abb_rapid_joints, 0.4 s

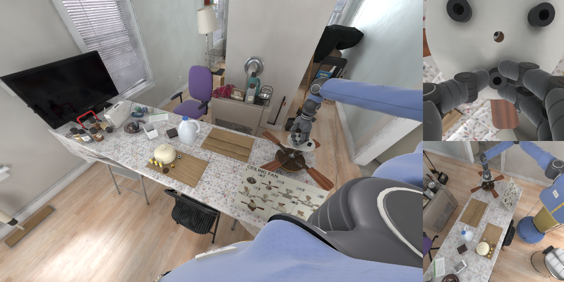R joints 86 88 -99 94 -80 -4 -77, 523 -810 1016, -6 -5 -100, -99 12 5, 8, tips 0 -15 175, 15 15 177, -15 16 177. Torso joints 881. Base. Head -23 46. Camera 128 -44 1698, 64 -27 -72, -39 -92 -1
MoveAbsJ [85.9,87.9,-99.1,93.6,-80.5,-3.8,-77.3], vmax, fine, tool0;
g_MoveTo 8.3;
Set_thumb [0.0,-15.5,174.8];
Set_index [15.2,14.8,176.8];
Set_middle [-15.2,16.0,176.9];
Set_torso [881.5];
Set_base [0.0,0.0,0.0];
Set_head [-22.9,45.8];

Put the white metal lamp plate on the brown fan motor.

MoveAbsJ [85.0,87.9,-99.4,93.6,-79.1,-4.4,-77.0], vmax, fine, tool0;
g_MoveTo 0.0;
Set_thumb [0.0,13.3,158.8];
Set_index [15.2,-8.5,165.5];
Set_middle [-15.2,-7.9,165.8];
Set_head [-22.8,45.8];
